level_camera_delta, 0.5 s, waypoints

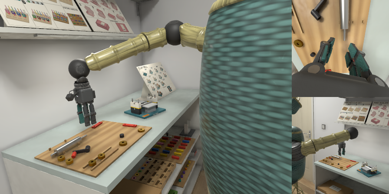R -287 295 835, 1 100 0, -68 0 73, 44. Base. Camera 395, -2 24 97, 100 7 0

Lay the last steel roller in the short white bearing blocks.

R435523414499463501503 B500500500
